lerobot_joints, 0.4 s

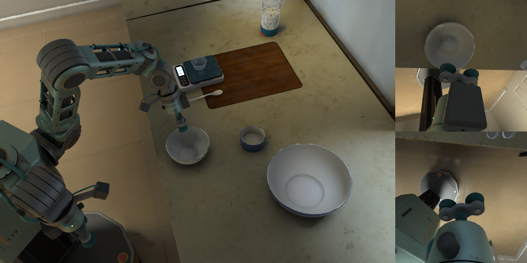R joints 164 -4 47 77 47 -80 115, 453 5 377, 4 9 -99, 90 -43 0, 40. L joints 155 -2 -69 126 -53 -30 13, 371 473 165, 34 -10 -94, 66 -69 31, 40. Torso joints 497. Camera 874 -125 1110, -37 50 -79, 86 51 -8
{"right_j1.pos": 163.9, "right_j2.pos": -4.3, "right_j3.pos": 47.4, "right_j4.pos": 77.1, "right_j5.pos": 46.9, "right_j6.pos": -80.2, "right_j7.pos": 115.0, "right_grip.pos": 100, "left_j1.pos": 155.5, "left_j2.pos": -2.0, "left_j3.pos": -69.2, "left_j4.pos": 126.0, "left_j5.pos": -53.1, "left_j6.pos": -29.7, "left_j7.pos": 13.3, "left_grip.pos": 100, "t1.pos": 497.3}

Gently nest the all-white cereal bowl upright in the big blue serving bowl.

{"right_j1.pos": 163.8, "right_j2.pos": -4.2, "right_j3.pos": 47.4, "right_j4.pos": 77.1, "right_j5.pos": 46.9, "right_j6.pos": -80.2, "right_j7.pos": 115.0, "right_grip.pos": 100, "left_j1.pos": 155.8, "left_j2.pos": 0.2, "left_j3.pos": -67.9, "left_j4.pos": 129.2, "left_j5.pos": -50.9, "left_j6.pos": -25.0, "left_j7.pos": 37.1, "left_grip.pos": 100, "t1.pos": 497.2}
